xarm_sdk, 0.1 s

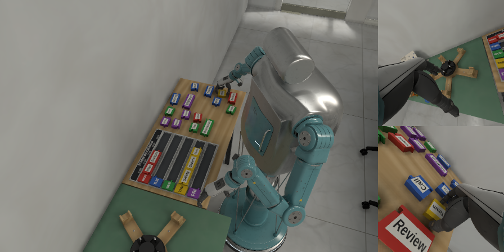R 19 -635 21, 0 0 -100, 90 -44 0, 35, tips 16 13 124, 16 81 126, 7 44 74. L 402 237 323, 0 0 -100, -100 0 0, 96, tips 15 12 123, 21 -106 124, 4 -106 125. Base. Camera 655 804 1450, -18 -64 -75, -96 29 -2
right.set_servo_cartesian([18.8, -635.1, 21.1, 180.0, 0.1, 63.8])
right.set_gripper_position(307)
right.move_thumb(15.6, 12.8, 124.4)
right.move_index(15.5, 81.3, 125.5)
right.move_middle(6.5, 43.8, 73.8)
left.set_servo_cartesian([402.1, 236.9, 322.6, 180.0, 0.0, -90.0])
left.set_gripper_position(850)
left.move_thumb(15.2, 12.0, 123.1)
left.move_index(21.2, -105.7, 124.2)
left.move_middle(4.1, -106.2, 125.3)
base.move(0.0, 0.0, 0.0)

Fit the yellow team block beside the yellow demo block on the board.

right.set_servo_cartesian([18.9, -635.4, 17.6, 180.0, 0.2, 63.8])
right.set_gripper_position(303)
right.move_thumb(15.7, 12.4, 124.3)
right.move_index(15.5, 81.1, 125.5)
right.move_middle(6.5, 43.5, 73.0)
base.move(0.2, -0.1, 0.0)
